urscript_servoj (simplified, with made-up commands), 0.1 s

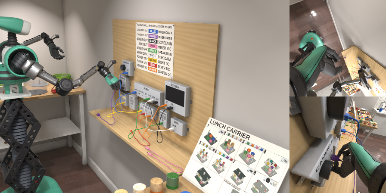R joints 48 20 -30 75 -9 -99 113, 639 -311 205, 49 -3 -87, -5 -100 1, 8, tips 19 30 108, 18 61 109, 7 45 62, -10 44 55, -22 42 51. L joints -22 83 43 120 117 -75 134, 405 254 408, 35 -91 -20, -10 -25 96, 20, tips 15 -29 124, 21 -64 125, 4 -65 125, -12 -65 122, -28 -67 109. Torso joints 391. Base. Camera -287 -2119 737, 51 82 -28, 85 -53 1
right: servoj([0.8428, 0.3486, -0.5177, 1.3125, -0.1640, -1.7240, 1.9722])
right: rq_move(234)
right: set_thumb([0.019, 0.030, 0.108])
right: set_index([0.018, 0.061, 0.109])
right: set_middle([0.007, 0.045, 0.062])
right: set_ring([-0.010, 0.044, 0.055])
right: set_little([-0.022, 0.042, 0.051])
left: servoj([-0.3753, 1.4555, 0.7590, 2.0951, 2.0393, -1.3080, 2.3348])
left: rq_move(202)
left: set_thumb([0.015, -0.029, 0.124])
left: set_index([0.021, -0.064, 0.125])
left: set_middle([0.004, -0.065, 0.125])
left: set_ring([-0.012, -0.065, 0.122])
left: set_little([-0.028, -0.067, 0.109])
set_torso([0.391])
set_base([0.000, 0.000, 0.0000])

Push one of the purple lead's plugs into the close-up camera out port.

right: servoj([0.8468, 0.3469, -0.5147, 1.3032, -0.1638, -1.7217, 1.9727])
right: rq_move(255)
right: set_thumb([0.023, 0.055, 0.092])
right: set_index([0.023, 0.038, 0.092])
right: set_little([-0.021, 0.042, 0.051])
left: servoj([-0.3757, 1.4605, 0.7575, 2.0943, 2.0411, -1.3051, 2.3362])
left: rq_move(201)
set_base([0.000, 0.000, -0.0002])
